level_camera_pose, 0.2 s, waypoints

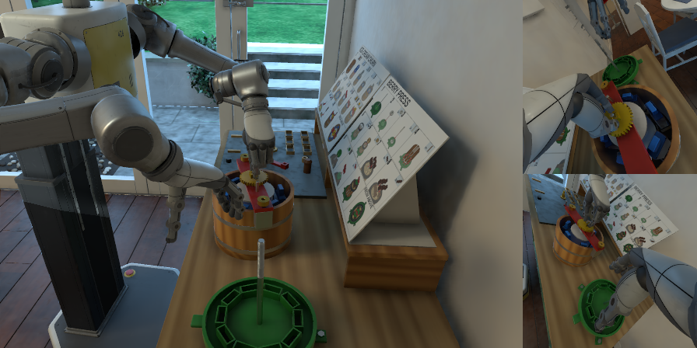R -100 407 542, 0 100 0, 78 0 63, 104, tips 9 -10 133, 25 112 135, 6 113 135, -11 113 131. L -8 462 821, 1 100 0, -24 0 97, 7, tips 16 -32 134, 17 -63 135, 7 -49 67, -11 -46 60. Base. Camera 1463, 1 50 87, 100 -2 0
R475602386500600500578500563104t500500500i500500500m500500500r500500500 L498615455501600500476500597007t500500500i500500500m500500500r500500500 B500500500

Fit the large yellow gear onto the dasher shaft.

R475602385500600500578499563104 L498616455501600500476500597000t503483495i502515494r500501501 B500499500
